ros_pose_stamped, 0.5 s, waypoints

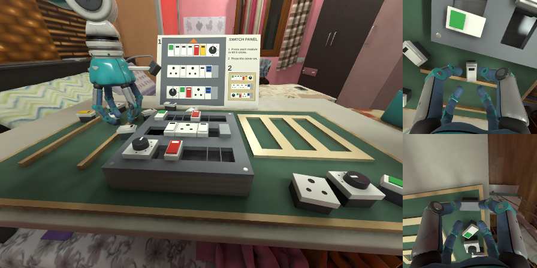R 377 -310 72, 2 0 -100, -73 68 -1, 45, tips 0 -29 123, 29 0 123, 0 29 123, -29 0 123. L 438 285 70, -1 1 -100, -34 -94 -1, 42, tips 0 28 123, 27 0 123, 0 -27 123, -27 0 123. Camera 166 22 207, 84 21 -50, 24 -97 0
right_pose: {position: {x: 0.3765, y: -0.3101, z: 0.0722}, orientation: {x: -0.398, y: 0.917, z: -0.001, w: 0.008}}
right_gripper: {position: 0.0452}
right_thumb: {thumb_x: 0.0000, thumb_y: -0.0295, thumb_z: 0.1234}
right_index: {index_x: 0.0293, index_y: 0.0000, index_z: 0.1229}
right_middle: {middle_x: 0.0000, middle_y: 0.0291, middle_z: 0.1230}
right_ring: {ring_x: -0.0288, ring_y: 0.0000, ring_z: 0.1231}
left_pose: {position: {x: 0.4381, y: 0.2846, z: 0.0699}, orientation: {x: -0.985, y: 0.174, z: 0.006, w: 0.006}}
left_gripper: {position: 0.0418}
left_thumb: {thumb_x: 0.0000, thumb_y: 0.0279, thumb_z: 0.1234}
left_index: {index_x: 0.0274, index_y: 0.0000, index_z: 0.1230}
left_middle: {middle_x: 0.0000, middle_y: -0.0274, middle_z: 0.1231}
left_ring: {ring_x: -0.0271, ring_y: 0.0000, ring_z: 0.1232}

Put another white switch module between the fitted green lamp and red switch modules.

right_pose: {position: {x: 0.3750, y: -0.3108, z: 0.0721}, orientation: {x: -0.398, y: 0.917, z: -0.001, w: 0.008}}
right_gripper: {position: 0.0458}
right_thumb: {thumb_x: 0.0000, thumb_y: -0.0300, thumb_z: 0.1232}
right_index: {index_x: 0.0302, index_y: 0.0000, index_z: 0.1234}
right_middle: {middle_x: 0.0000, middle_y: 0.0302, middle_z: 0.1236}
right_ring: {ring_x: -0.0285, ring_y: 0.0000, ring_z: 0.1237}
left_pose: {position: {x: 0.4366, y: 0.2828, z: 0.0598}, orientation: {x: -0.984, y: 0.175, z: 0.005, w: 0.006}}
left_gripper: {position: 0.0432}
left_thumb: {thumb_x: 0.0000, thumb_y: 0.0284, thumb_z: 0.1236}
left_index: {index_x: 0.0285, index_y: 0.0000, index_z: 0.1233}
left_middle: {middle_x: 0.0000, middle_y: -0.0284, middle_z: 0.1233}
left_ring: {ring_x: -0.0279, ring_y: 0.0000, ring_z: 0.1234}
